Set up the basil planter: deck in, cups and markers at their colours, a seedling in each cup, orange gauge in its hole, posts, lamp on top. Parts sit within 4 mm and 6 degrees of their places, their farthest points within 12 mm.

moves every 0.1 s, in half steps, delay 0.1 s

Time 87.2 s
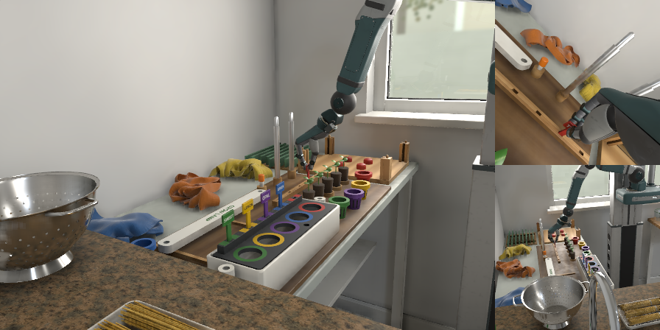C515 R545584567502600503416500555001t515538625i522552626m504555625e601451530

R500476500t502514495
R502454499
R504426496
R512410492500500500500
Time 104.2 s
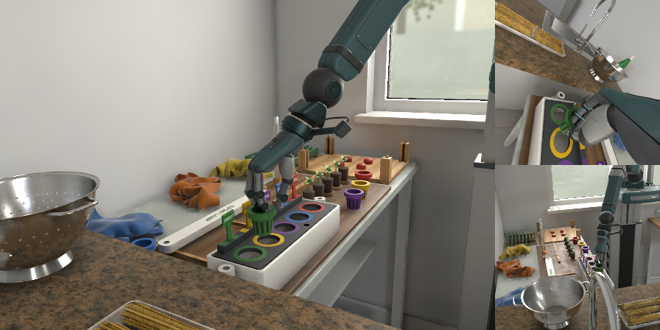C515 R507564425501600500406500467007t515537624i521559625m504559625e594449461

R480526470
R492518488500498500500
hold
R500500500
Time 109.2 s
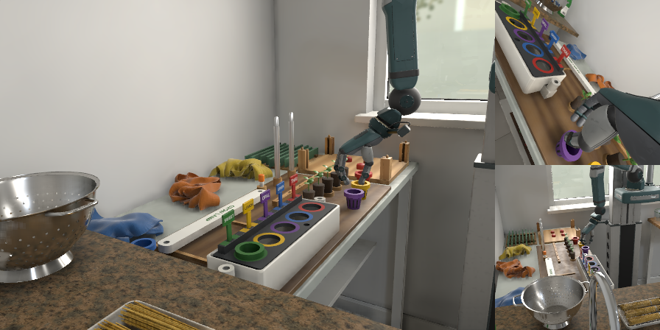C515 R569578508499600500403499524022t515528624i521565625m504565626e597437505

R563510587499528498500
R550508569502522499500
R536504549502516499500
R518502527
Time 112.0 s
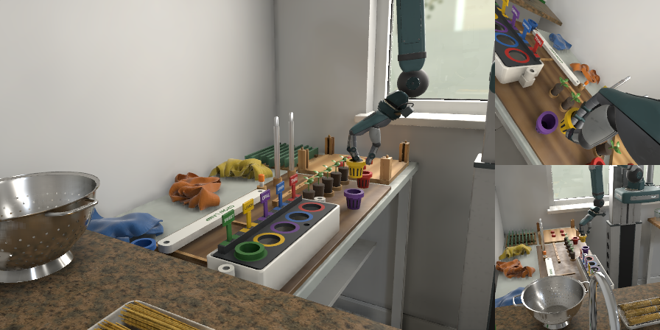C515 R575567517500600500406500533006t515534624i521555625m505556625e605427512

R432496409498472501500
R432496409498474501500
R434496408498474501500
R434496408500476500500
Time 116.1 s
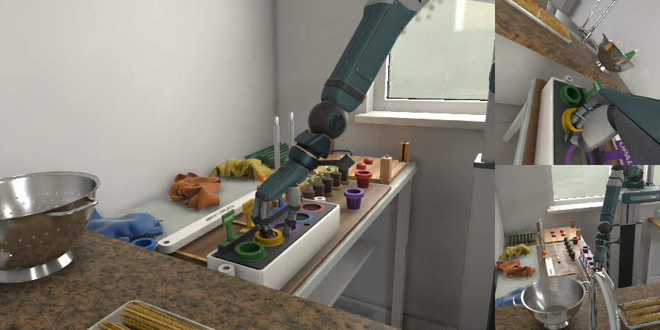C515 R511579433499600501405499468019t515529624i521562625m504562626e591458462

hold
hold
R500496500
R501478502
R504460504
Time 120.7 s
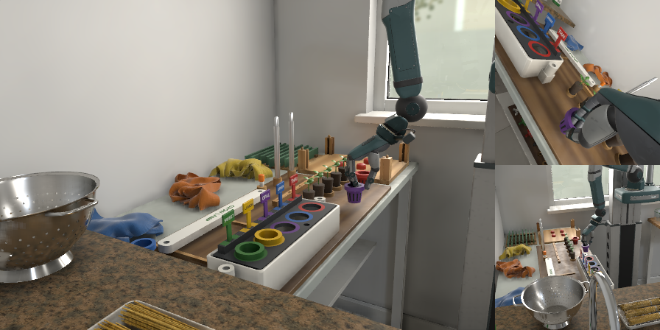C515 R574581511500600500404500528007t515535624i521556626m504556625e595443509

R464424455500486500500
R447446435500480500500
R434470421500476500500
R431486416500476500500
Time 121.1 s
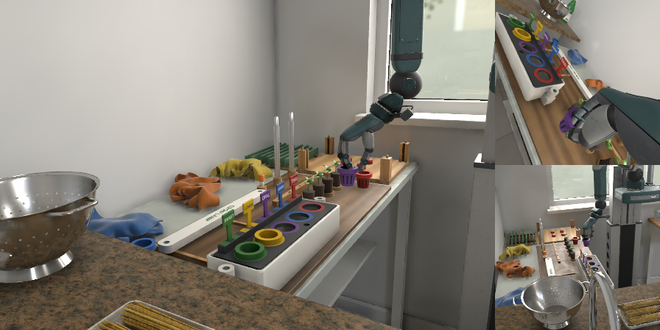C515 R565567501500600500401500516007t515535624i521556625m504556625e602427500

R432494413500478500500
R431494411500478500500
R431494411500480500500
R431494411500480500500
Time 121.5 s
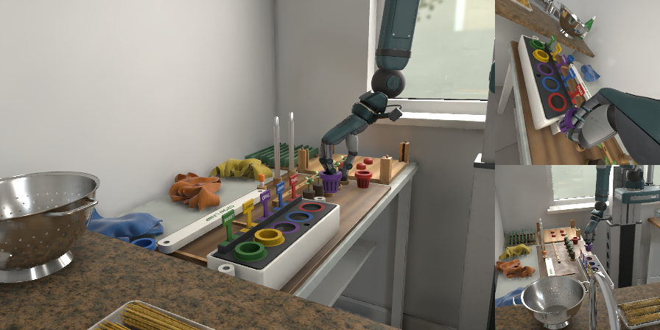C515 R550566483500600501400500499007t515535624i521556625m504556625e601427488

R431494411498482501500
R432494413498484501500
R432494413498484501500
R432494413500484500500
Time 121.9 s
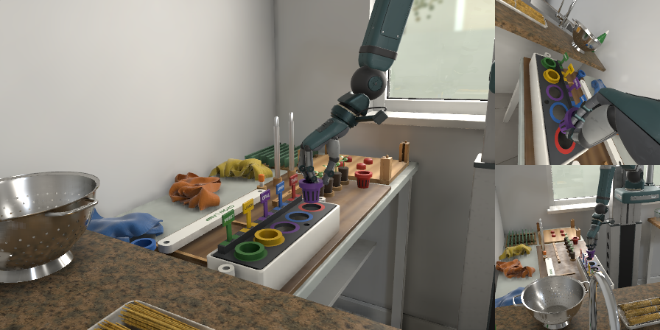C515 R536564465501600500401501486007t515535624i521556625m504556625e599430479

R437498418500486500500
R443504426499488503500
R460516446
R478526469498496501500
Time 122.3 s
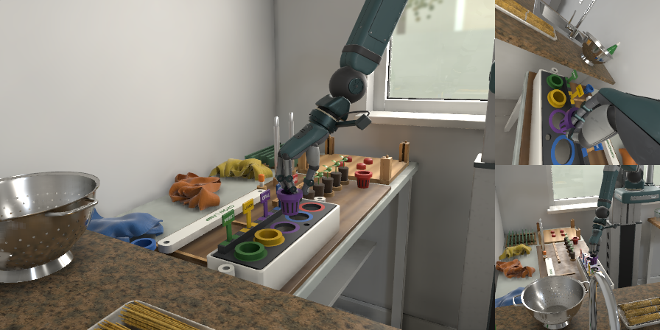C515 R523565449500600501403500477007t515535624i521556625m504556625e597437471

R492520488
hold
hold
hold
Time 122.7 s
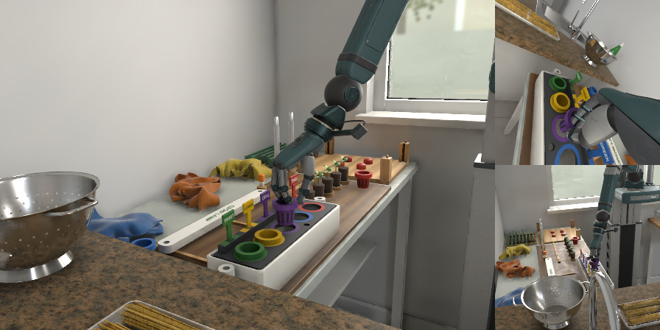C515 R521568446500600500403500476007t515535624i521556625m504556625e595442469

R499510498504494503500
R499524498505490506500
R499538498504492504500
R500546500
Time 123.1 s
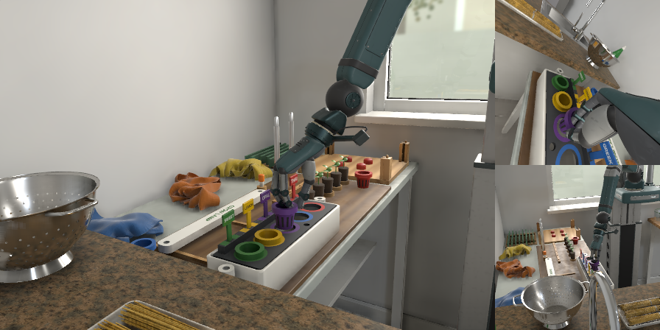C515 R521571446498600503404498472007t515535624i521556625m504556625e594443468

R500540500
R501530502m500496498
R500514500
hold
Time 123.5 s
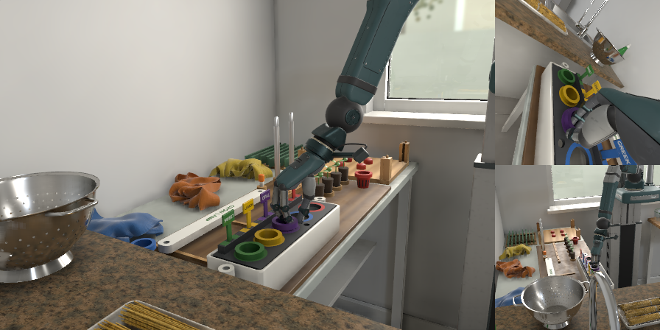C515 R521579446498600503404499471007t516535624i521556625m504556625e592450467

R500500500
hold
Rt501506499i499497499m500498499
Rt500502500i500499500m500499500
Rt500499500i500501500m500501500
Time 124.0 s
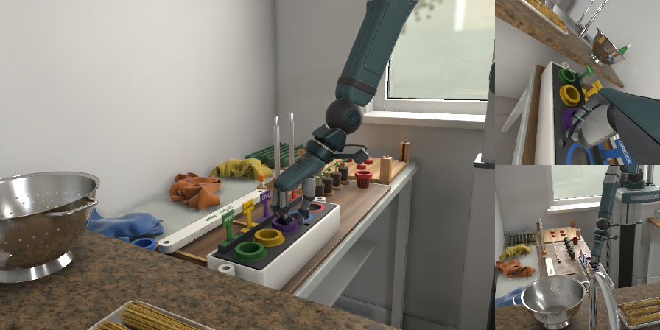C515 R521579446497600503404498471007t516534624i521556625m504556625e591451467

Rt500497500i500503500m500503500
Rt500495500i500505500m500505500
Rt500494500i500509500m500509500
Rt500497500i500506500m500506500
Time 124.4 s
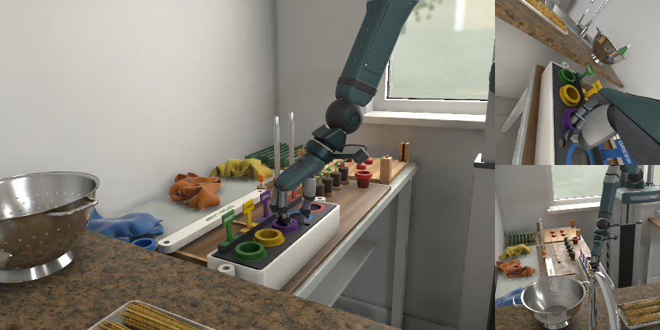C515 R521579446497600503404498471015t515531625i521560626m504560625e591451467

hold
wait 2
R500496500
R500478500
R500458500
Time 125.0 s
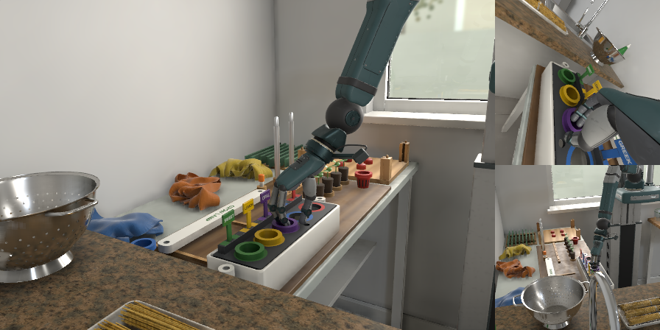C515 R521579446497600503404498471022t515528625i521565626m504565625e591450467

R498432501
R495414507500502500500
R479414521500506500500
R462430537498510501500
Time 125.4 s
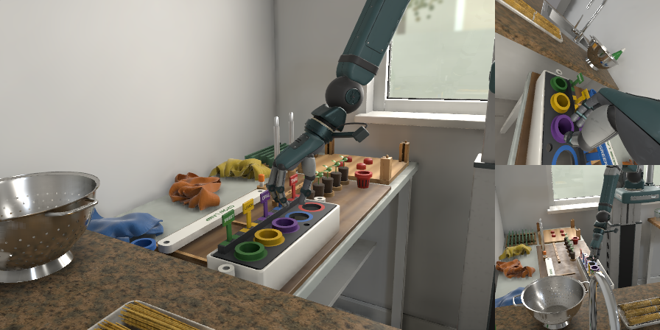C515 R520566447497600503404498471022t515529625i521565626m504565625e595440469

R443468551499512503500
R432506561497514504500
R427532565497516504500
R430542566497514504500
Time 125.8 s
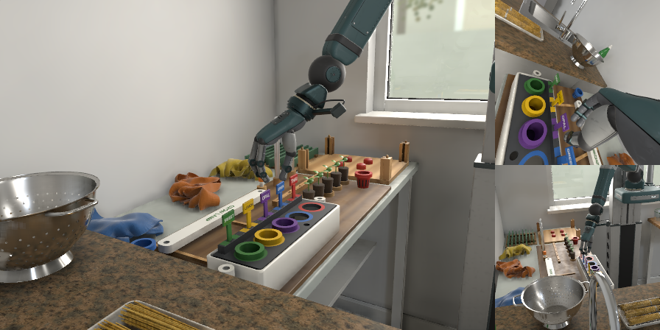C515 R509558456496600502402496480022t515529625i521565626m504565625e595439474

R432546565498514505500
R434548564498514505500
R434548564498514505500
R433548562498512505500
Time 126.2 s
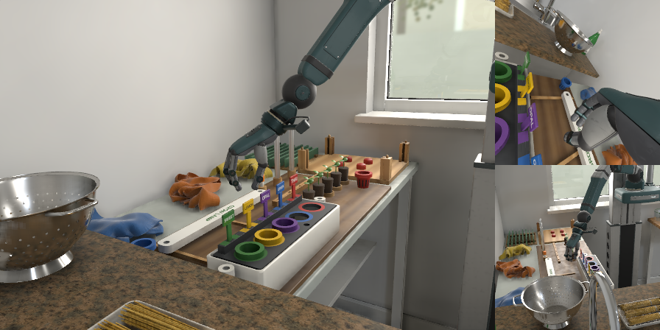C515 R495567470494600501401494490022t515529625i521565626m504565625e588454481

R436544561498512505500
R443540555498510505500
R454532543500508504500
R469522531500506504500
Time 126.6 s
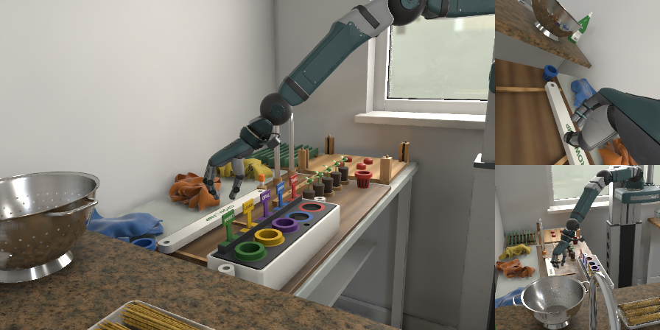C515 R481576482491600500400491499022t515529625i521565626m504565625e585473486

R483510515
R496504504
hold
hold
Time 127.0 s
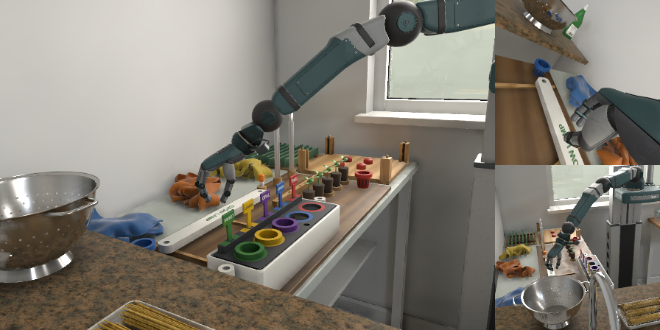C515 R477579486490599500401490501022t515529625i521565626m504565625e585482488

B501500500
B508500500
B520500500
B534500500
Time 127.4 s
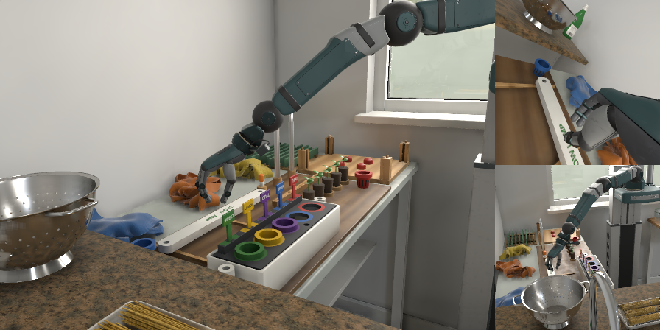C515 R476579485489599500401489501022t515529625i521565626m504565625e584482487

B547500500
B556500500
B561500500
B562500500
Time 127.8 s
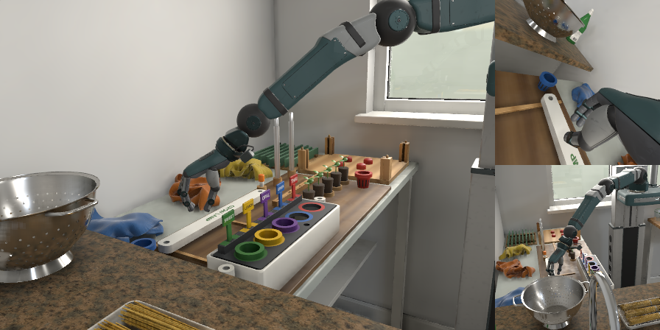C515 R466579470489599500401489501022t515529625i521565626m504565625e574482472

B559500500
B552500500
B542500500
B529500500
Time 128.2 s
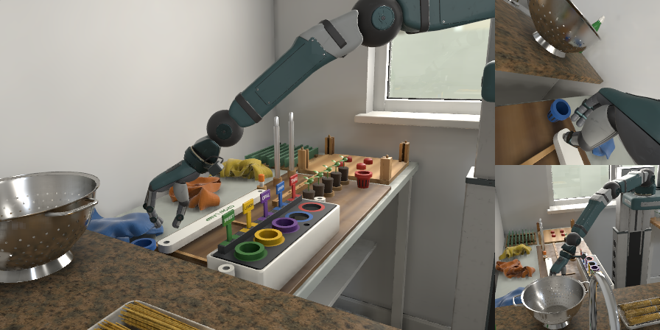C515 R452580449489599500401489501022t515529625i521565626m504565625e560482452

B514500500
hold
hold
hold
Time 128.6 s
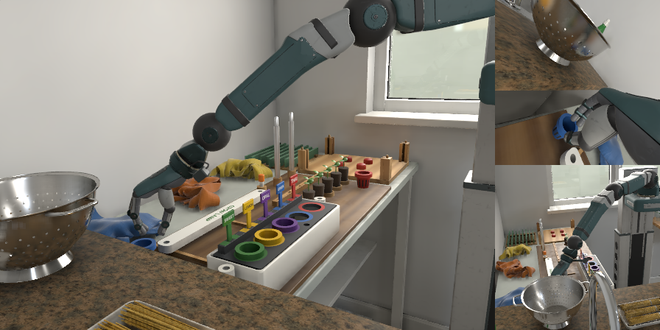C515 R447580443489599500401489501022t515529625i521565626m504565625e556482445

hold
hold
hold
R497512499500500500500
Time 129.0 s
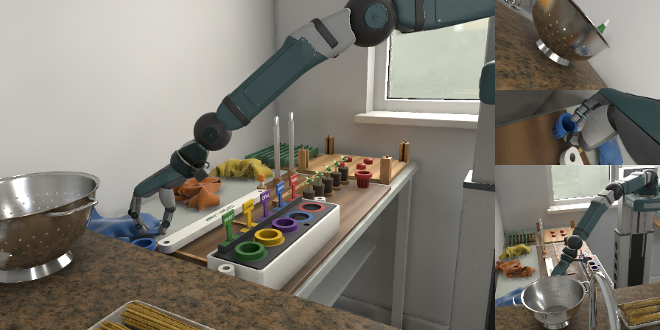C515 R448580443489599500401489501022t515529625i521565626m504565625e556482445

R494526496
R496532497
R499528498t500506500i500494500m500495500
R500524500
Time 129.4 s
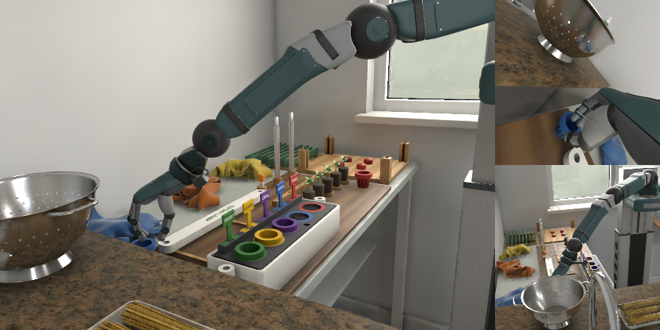C515 R447583443490599500401490501022t515529625i521565626m504565625e556488445

R500518500t500506500i500494500m500495500
R500510500t500505500i500494500m500495500
Rt500505500i500494500m500495500
Rt500501500i500498500m500499500
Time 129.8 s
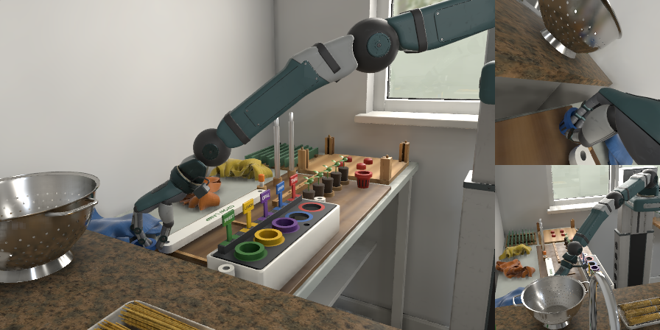C515 R447588443490599500401490501009t516535625i521558626m504559625e557494445

Rt500505498i500497498m500500499
Rt500510496i500495497m500499498
hold
R500496500m500496499
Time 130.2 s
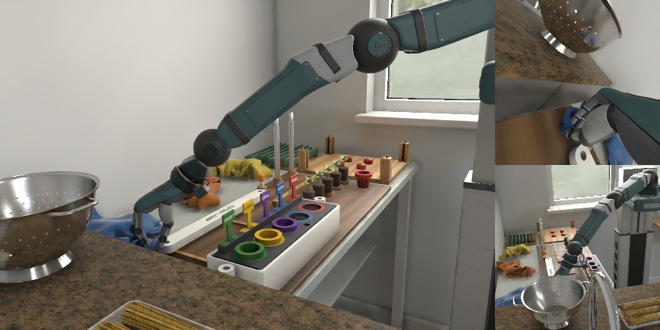C515 R447588443489599500401489501007t515536624i521556625m504559625e557494445

R502476499t501508498
R507456501
R532442506
R559438511500502500500
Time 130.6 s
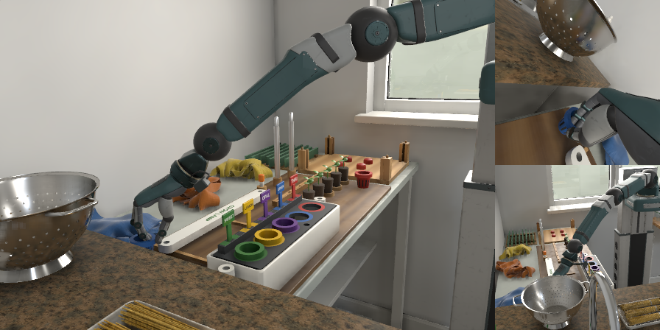C515 R447585443489599500401489501006t515536624i521556625m504559626e556486445

R583440515
R596450517499504498500
R598454518
R598456518501504497500
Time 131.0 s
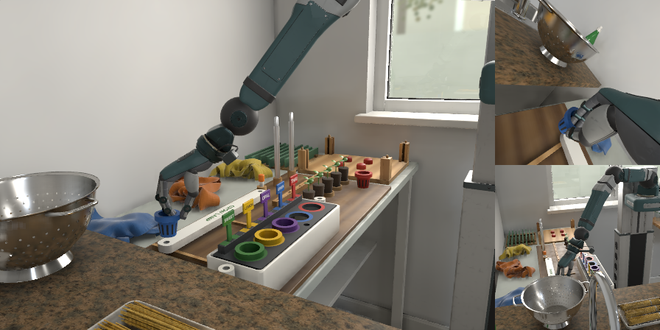C515 R463571445488599500401488503006t516536624i521556625m504558626e558458447

R598456518
R598456518499504498500
R598456518499504498500
R599456520499504498500
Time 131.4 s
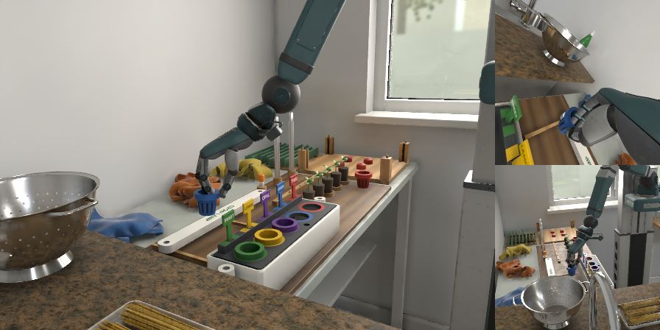C515 R484562449489599500401489506006t516536624i521556625m504558626e565438448

R599456520499506498500
R598458518499506498500
R601464519501506497500
R601474519501506497500
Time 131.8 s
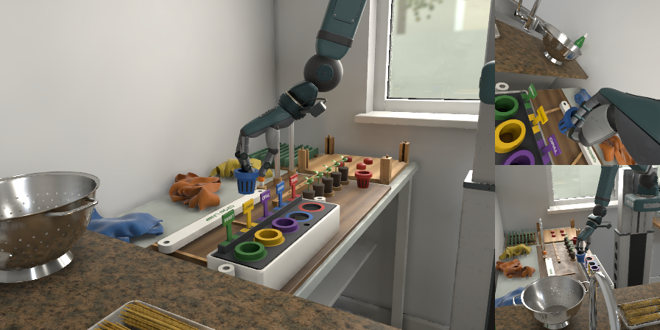C515 R505552453489599501401489510006t516536624i521556625m504558626e575423450

R598502518499506498500
R589534518500506500500
R564566513500506500500
R538584508
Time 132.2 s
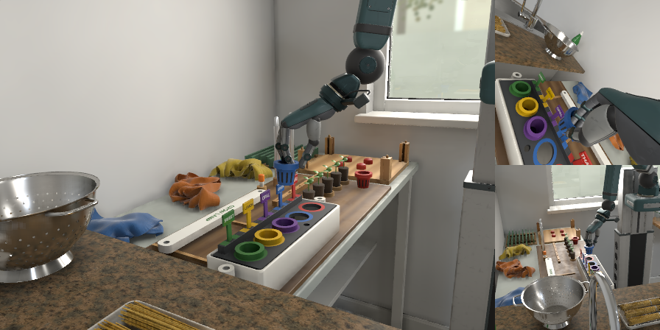C515 R526552456489599501402489514006t516536624i521556625m504558626e580417453

R516576505
R505554502
R503528501
Ri499496499m500496497
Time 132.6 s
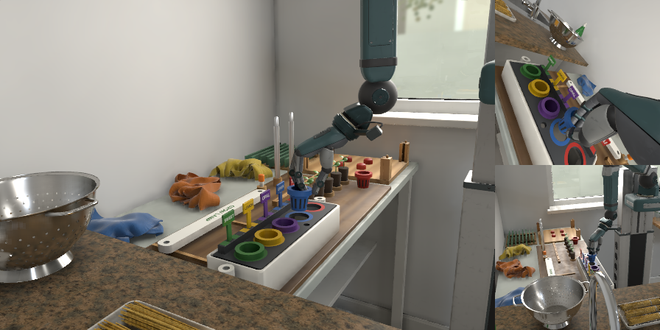C515 R530567457489599501402489516006t516536624i521556625m504558626e570430455

hold
hold
R497504504503496496500
R496512504505492493500
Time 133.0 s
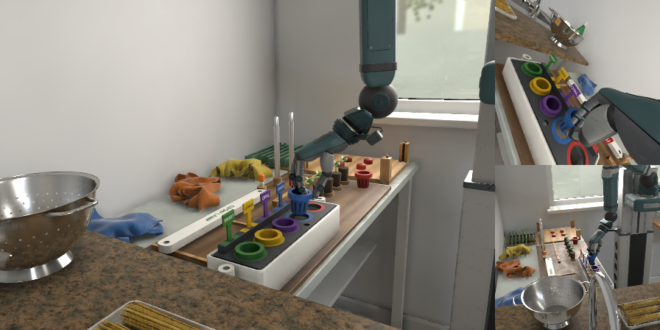C515 R531568458489599501402489516006t516536624i521557625m504558624e570431455

R496524504505492493500
R496534502504494496500
R498538501
R500534500
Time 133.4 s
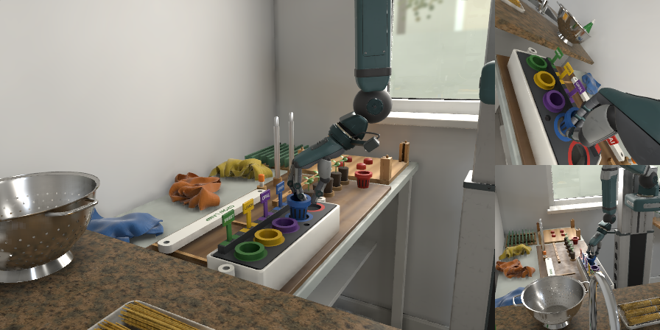C515 R530573458493600505401493510006t516536624i520557625m504558624e568434456

R501526502
R500520500
hold
R500504500m500497500
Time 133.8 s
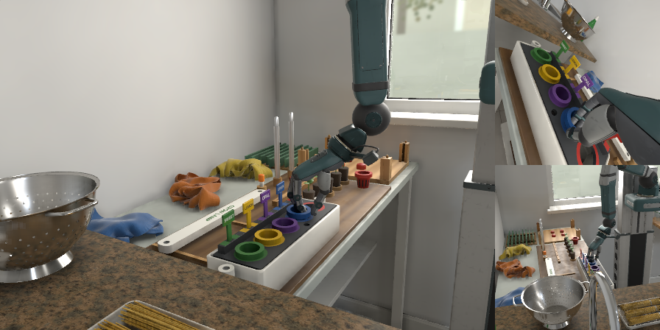C515 R530579459493600505401493510006t516536624i520556625m504558624e565440456

hold
hold
R500500500
hold
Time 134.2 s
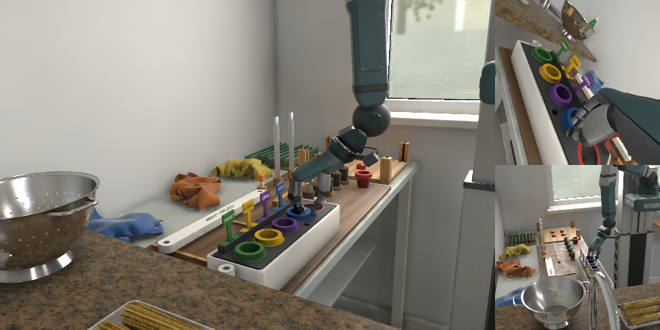C515 R530579458493600505401493510006t516536624i520557625m504558625e565441456

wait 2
Rt500505498i500497499m500498499
R500502500t500501500i500499500m500499500
Rt500498500i500502500m500502500
Rt500496500i500504500m500504500
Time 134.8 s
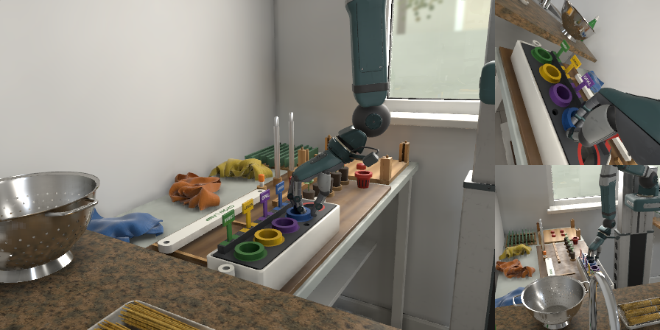C515 R530579458493600505401493510007t516536624i521557626m504559626e565441456

Rt500493500i500508500m500507500
Rt500492500i500508500m500507500
Rt499492501i500504500m500503500
Rt499493501
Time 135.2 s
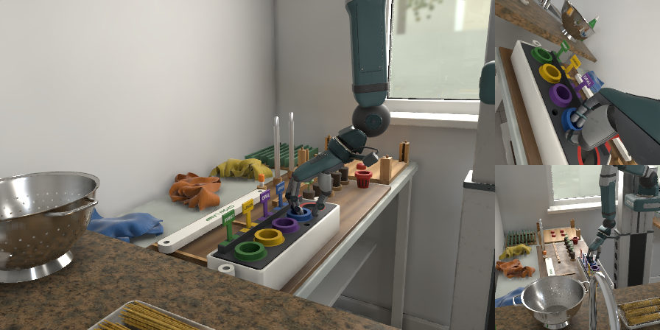C515 R530579458493600505401493510019t516531624i521565626m504566626e565441456

Rt499494501
hold
R501494502
R503474501t500495501i501500500
R508456512500504500500t500499500
R523454538499512498500t500503500
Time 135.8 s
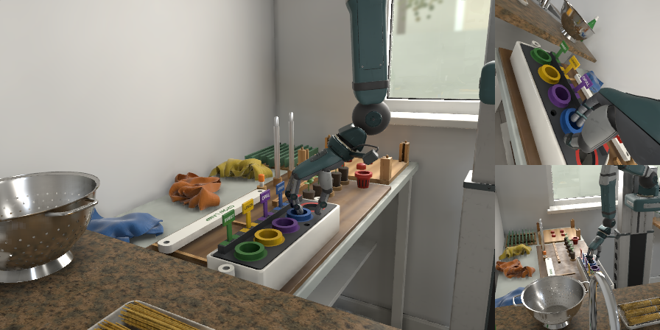C515 R530577459493600505401493510025t515525625i521565625m504565626e566438456

R541470565498520496500
R550494582496526497500
R553510590497530499500
R557516592496530497500
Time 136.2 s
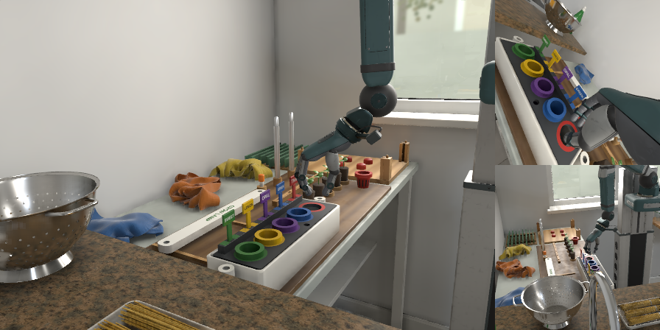C515 R537571470495600504403495523022t515528625i521565625m504565626e571432464

R558516594498532496500
R560518593498532496500
R560518593499532498500
R559518596499532498500
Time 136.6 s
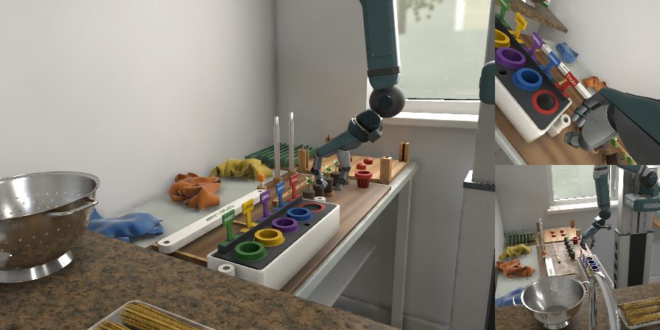C515 R549574489498600503411497545022t515528625i521565625m504565626e575434479

R560516593497532499500
R558516590496532497500
R551514580497526499500
R538510559499520498500
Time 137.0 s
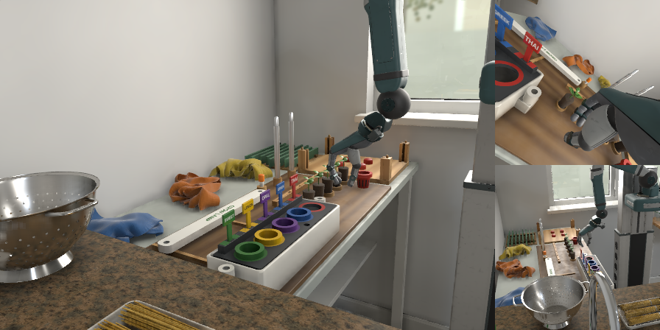C515 R560578505499600501422499563022t515528625i521565625m504565626e583437493

R526506539500512500500
R514502520
hold
R502500504500500500500
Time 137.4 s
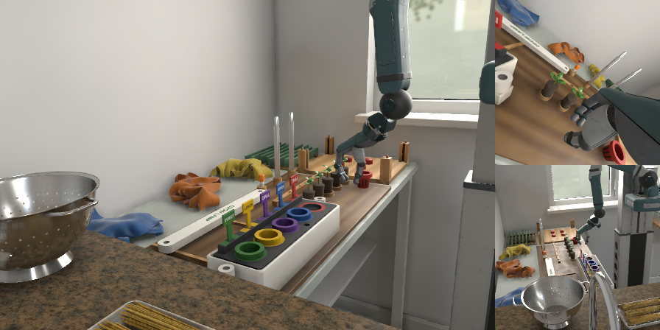C515 R567580516500600500431500572022t515528625i521565625m504565626e588439499

R501500502
B498500500
B488500500
B473500500
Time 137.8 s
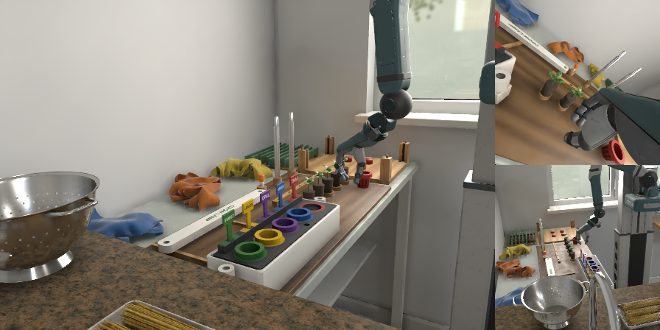C515 R567580517500600500431500572022t515528625i521565625m504565626e588439500

B459500500
B449500500
R500500500 B443500500
B442500500
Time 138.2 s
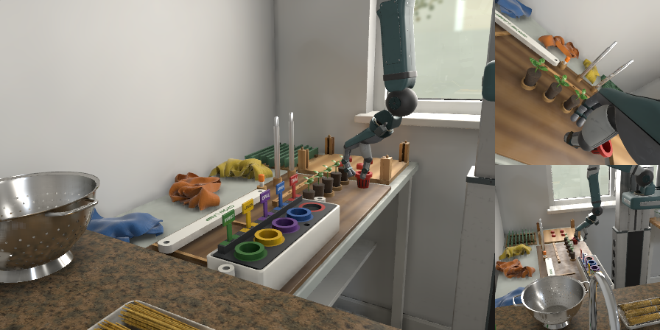C515 R574580527500600500431500572022t515528625i521565625m504565626e597439513

B446500500
B455500500
B468500500
B484500500
